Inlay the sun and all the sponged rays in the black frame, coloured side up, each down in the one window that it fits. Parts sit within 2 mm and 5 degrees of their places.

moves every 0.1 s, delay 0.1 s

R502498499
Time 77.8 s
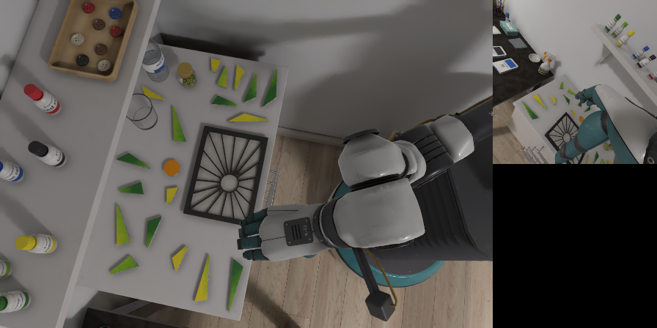C576 R510656254500600500401500486096t515488623i521606624m504606625r487607622l472604602e575667294

R502495499
R502488499e501490501
R502480499e502481501
R502471499500500501500e502472501
R502472499e502472501
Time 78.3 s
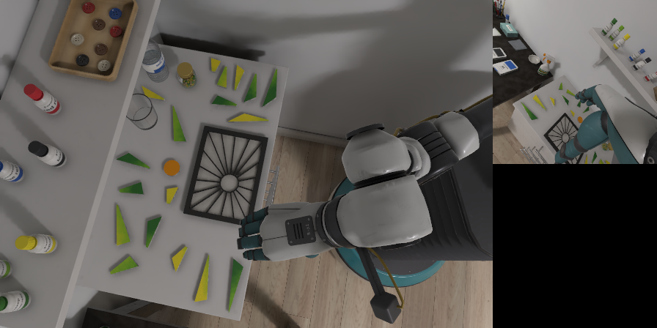C576 R510648254499600500401499486096t515488623i521606624m504606625r487607622l472604602e575660295

R502475499e502474501
R501476499e502474501
R501479499e502477500
R501485499e502483500
R501493499
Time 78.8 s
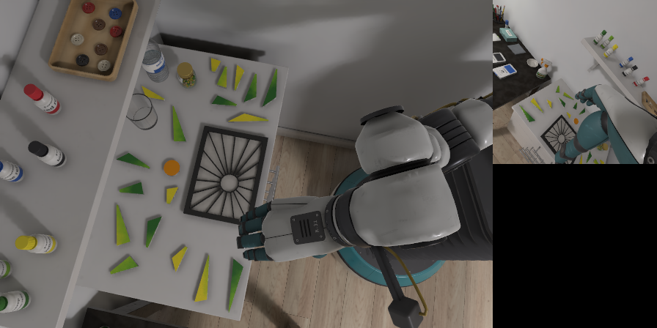C576 R510638254499600500401499486096t515488623i521606624m504606625r487607622l472604602e576648295

hold
hold
hold
hold
hold
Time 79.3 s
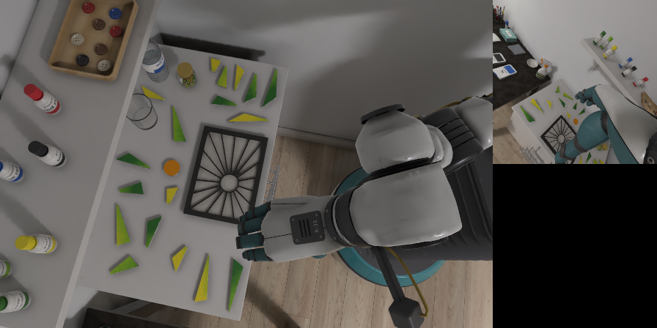C576 R510638254499600500401499486096t515488623i521606624m504606625r487607622l472604602e576648295

hold
R501499500501501500500
R499500501501502500500
R498502502501503500500
R496504504501504500500
R495507506502505500500
R494509507503505501500
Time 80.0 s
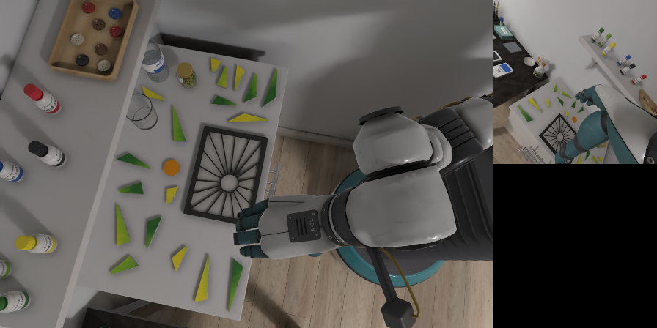C576 R508640256500600502400500491096t515488623i521606624m504606625r487607622l472604602e576648295

R492511509503506501500
R491512510503508501500
R490514512504509501500
R490516514505510501500
R489518516506510501500
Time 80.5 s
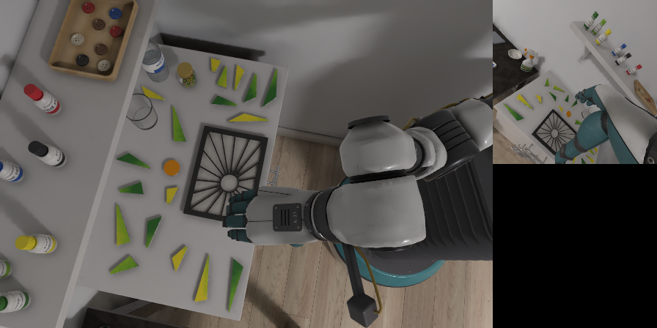C576 R503647261499600508400499504096t515488623i521606624m504606625r487607622l472604602e576652295

R488518518506511501500
R488520520507512501500
R488521522507513502500
R489522524508513503500
R490523527510513503500
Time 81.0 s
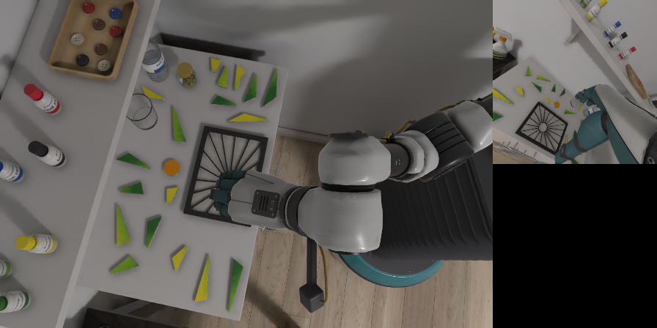C576 R497658272500598519403495524096t515488623i521606624m504606625r487607622l472604602e577656296

R491523529511513503500
R492523530512513503500
R492523531513513504500
R494523533514514504500
R496522534515513505500
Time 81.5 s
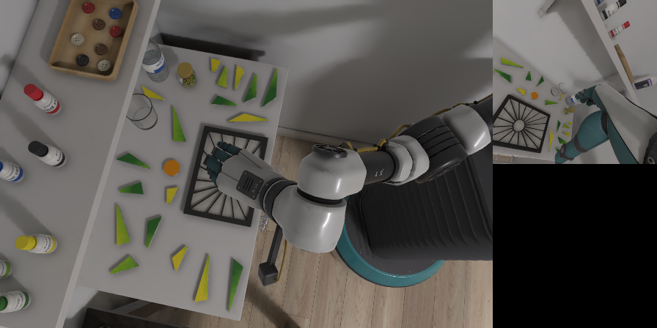C576 R492670288501593538411484543096t515488623i521606624m504606625r487607622l472604602e578663297

R498520535516512505500
R499519535517512506500
R501516535518511506500
R503515535520510506500
R504512534521509506500
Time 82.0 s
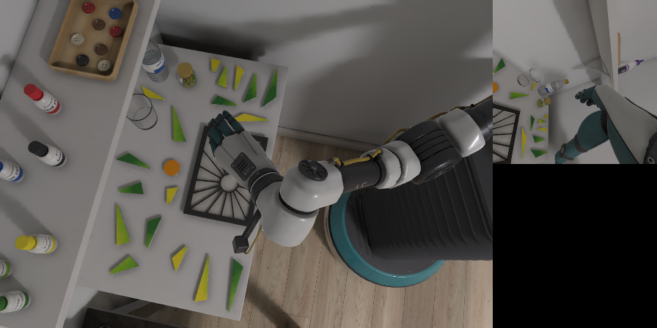C576 R491680307504579562424462553096t515488623i521606624m504606625r487607622l472604602e581672298

R505509532522508505500
R506506530523507506500
R507502528524505506500
R507497525526504507500
R507491522526502507500
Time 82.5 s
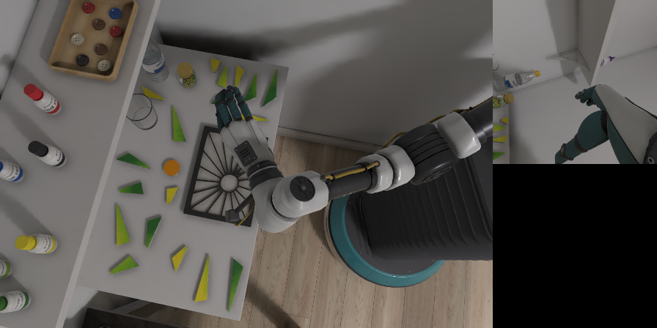C576 R493683324506550586435436541096t515488623i521606624m504606625r487607622l472604602e585681299

R506485518527501507500
R506479514527500507500
R506473509528498507500
R507470504528497507500
R508469499528497507500
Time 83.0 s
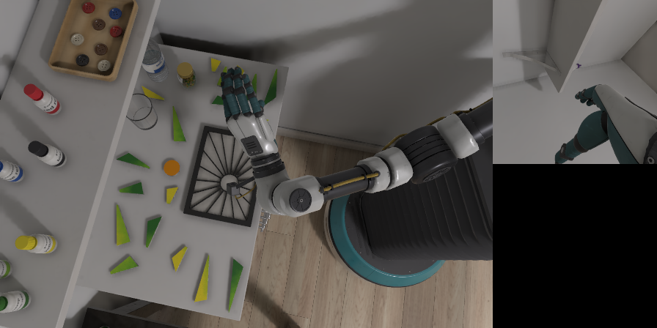C576 R495672332502506600444417506096t515488623i521606624m504606625r487607622l472604602e589689301

R507468494529496506500
R506470490529493506500
R503474488529487506500
R500481489525480506500
R497490492519475504500
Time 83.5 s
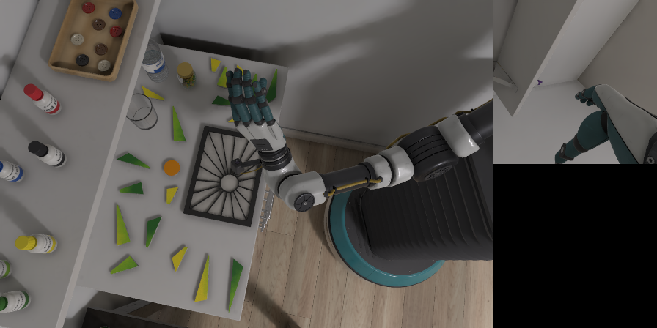C576 R496656328487455589459421454096t515488623i521606624m504606625r487607622l472604602e595697305

R495497496512472502500
R494502499507471499500
R494505500504471497500
R496508500501472495500
R498510500500473492500
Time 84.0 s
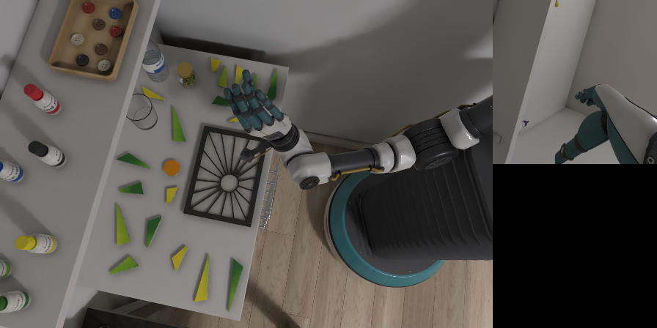C576 R492657327451446568484429432096t515488623i521606624m504606625r487607622l472604602e602706314

R499512499499474490500
R500514500497476489500
R501516501495477487500
R502517502494479485500
R503518503493481484500
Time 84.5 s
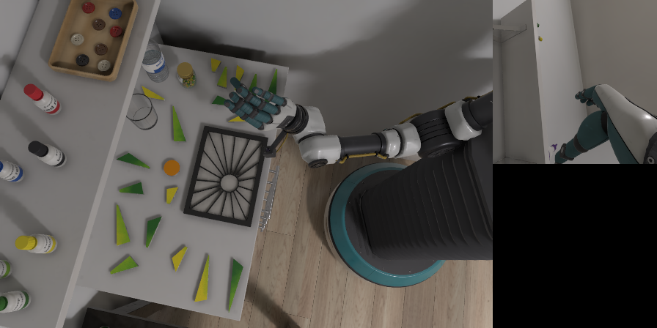C576 R489667326415465540499426433096t515488623i521606624m504606625r487607622l472604602e610713323

R504520503491483482500
R505522505489484480500
R506523507487486479500
R507523509485489478500
R508524510484492477500
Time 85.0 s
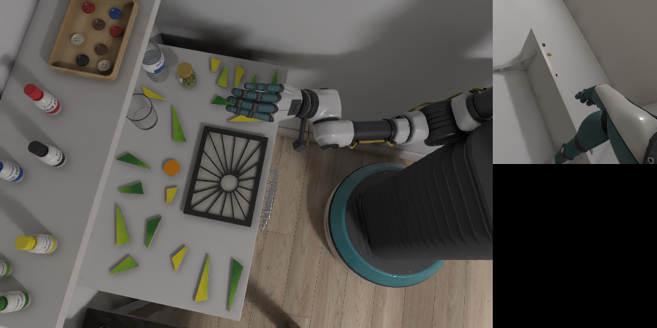C576 R490678329402498521490417445096t515488623i521606624m504606625r487607622l472604602e617718331

R509525510482495477500
R508525510482498477500
R505525506484500477500
R502525501487502477500
R498525494490502478500
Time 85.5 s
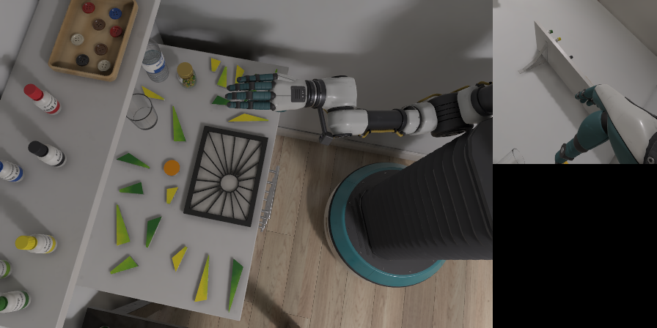C576 R494694333409541510458415469096t515488623i521606624m504606625r487607622l472604602e622719335

R495525486493501479500
R493524478496498480500
R494522471498496480500
R496519468500494481500
R498515468500494482500
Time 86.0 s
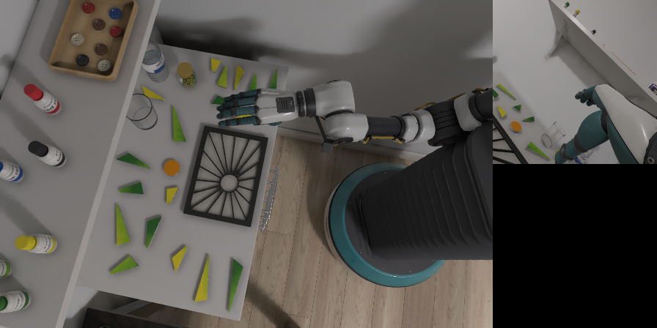C576 R491708324429571503431432475096t515488623i521606624m504606625r487607622l472604602e615716326

R501511471499495483500
R503508476498497483500
R505505483498500483500
R505503490498503484500
R506501495498506484500
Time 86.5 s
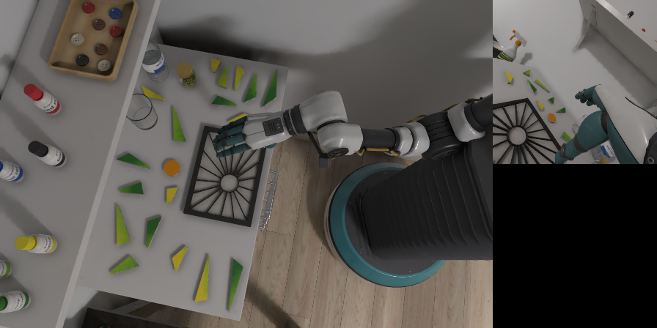C576 R493714312454589498415455473096t515488623i521606624m504606625r487607622l472604602e608711318

R507499499498508485500
R508498502498510486500
R508496504498512487500
R508495505498513488500
R508494506498513490500
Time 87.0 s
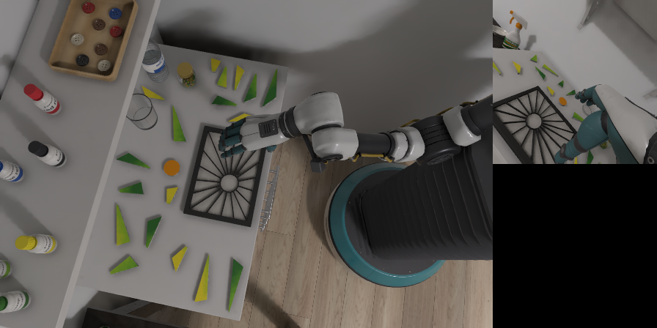C576 R497714313477597500403477490096t515488623i521606624m504606625r487607622l472604602e602707314

R508494506499513491500
R508494505499512491500
R508494504499511492500
R508493504499510494500
R507494503500510495500
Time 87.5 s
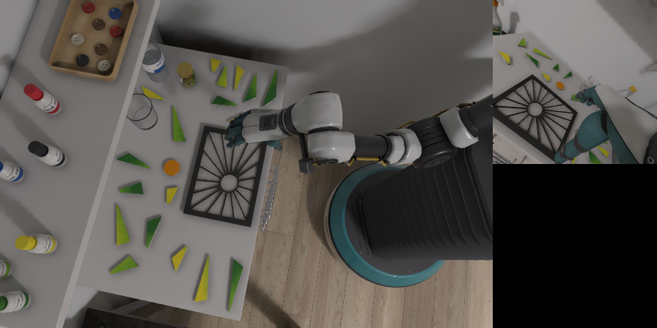C576 R501712316493600500401493513096t515488623i521606624m504606625r487607622l472604602e599703312

R506493503500509496500
R506494502500507496500
R506495502500506496500
R504496501500505497500
R503496500500504498500
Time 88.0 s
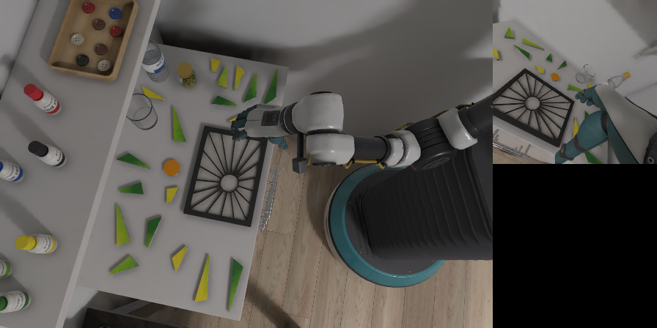C576 R504711317499600500403499524096t515488623i521606624m504606625r487607622l472604602e597701311

R503497500
hold
hold
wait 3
R502497499
R502496498
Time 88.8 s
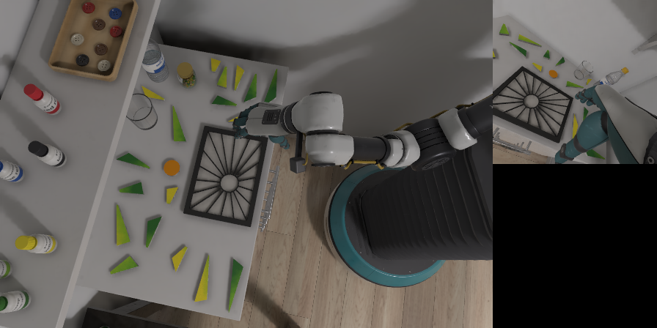C576 R504710318500600500404500527096t515488623i521606624m504606625r487607622l472604602e597701310

hold
hold
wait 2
Ri499500500m500493500r500499500
Ri497500500m500467494r500480501l501492504
Ri495500500m501444473r501448487l503463506
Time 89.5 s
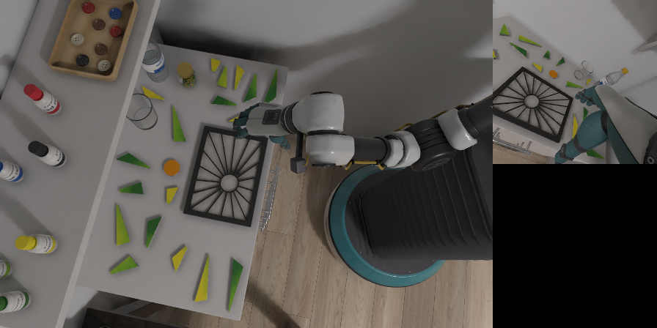C576 R504710317500600500404500527096t515488623i521606624m504602625r487606622l472604602e597701310

Ri495500500m502448456r502437457l507439486
Rm502470460r502456447l507444457
Rm501491477r502484459l505472452
Rm501497491r501498486l501496471
Rm500500494r500500498l500501493
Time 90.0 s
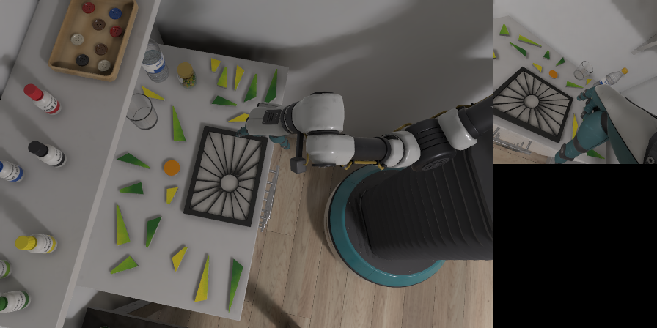C576 R504710317500600500404500527071t515488623i515605624m506544579r490540570l479538565e597701310

Rr500500498l500500498
Rr500501496l500500498
Rl500500498
hold
hold
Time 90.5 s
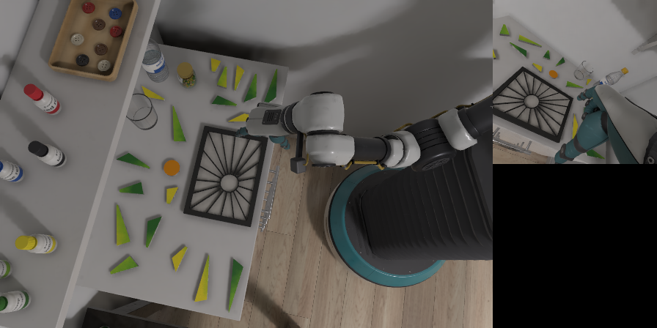C576 R504710317500600500404500527072t515488623i515605624m506544574r490540566l479539560e597701310

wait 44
R502499501t500501501i500498501
R505502508500501500500t500512501i500483499
R510507517500502501500
R516512530500503501500t500514501i500486496
R520516538500504501500i501488484
R518514536500504501500t500503498i500495493
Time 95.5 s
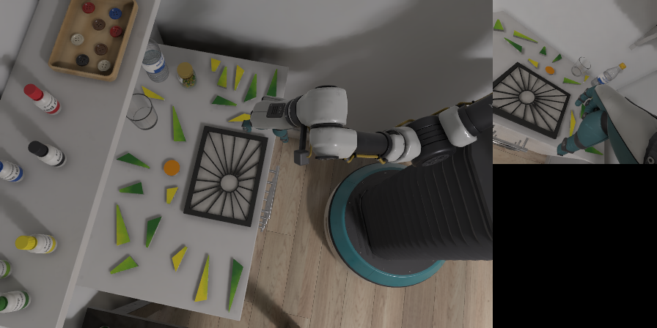C576 R509714326499600500404499530048t515502625i515587622m506544574r490540566l479539560e601707318

R514510526t500506493i500497492
R507504513501501500500t501510486i500499495
Rt501513490i500497499l500500499
Rt501516499i502487495m500500498r500500498l500501498
R501498498t499499500i500500498m500499500r500499500l500501500
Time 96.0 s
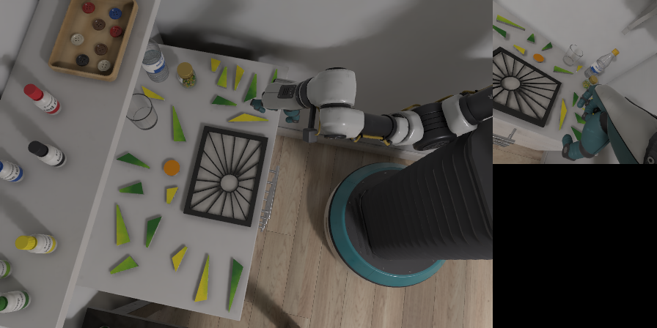C576 R513718335499600500405499533031t516515613i516579611m506544574r490540566l479539560e605710324

Rt499498494i499502499m500500501r500500501
Rt499494492i499507500m500500501r500500501l500500501
Ri500502500 B502500502
Rt500499498 B507498508
B514496517
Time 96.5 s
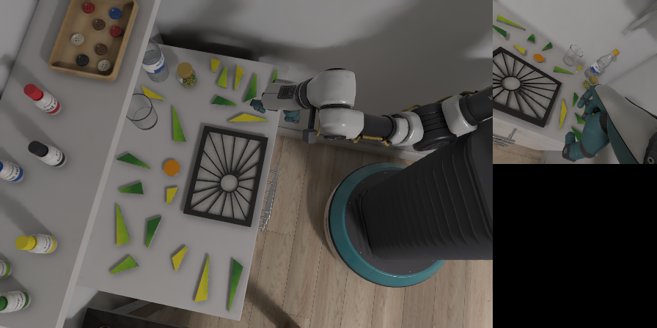C576 R513718335499600501405499532031t515515608i516579609m506544574r490540566l478539560e603710324

B522494526
B529493534
B535492541
B540491547
B543491550
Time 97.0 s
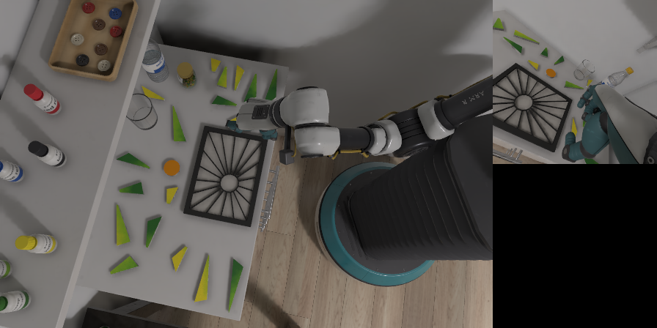C576 R493718318499600500402499521031t516515608i516579609m506544574r490540566l478539560e582710317

B546491554
B546490555
B545490554
B544491552
B543491550
